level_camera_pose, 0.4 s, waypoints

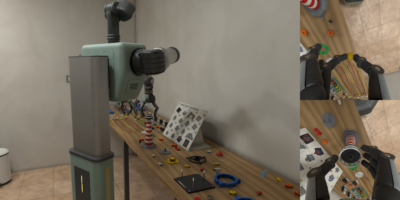R -9 370 1712, 1 100 -1, -100 1 7, 65, tips 0 -41 145, 23 37 146, 0 42 147, -23 37 146. L -183 394 1880, 0 100 0, -100 0 5, 12, tips 0 16 144, 23 -77 145, 0 -13 146, -23 -78 145. Base. Camera 602, 0 15 99, 100 1 0
R498592678501600499400501507065t500500500i500500500m500500500r500500500 L454598720500600500400500505012t500500500i500500500m500500500r500500500 B500500500

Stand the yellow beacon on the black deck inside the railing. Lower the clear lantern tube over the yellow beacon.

R502584675501600499400501507073t500495500i500507500m500503500r500507500 L466590709500600500400500505000t500487495m500518492r500499500
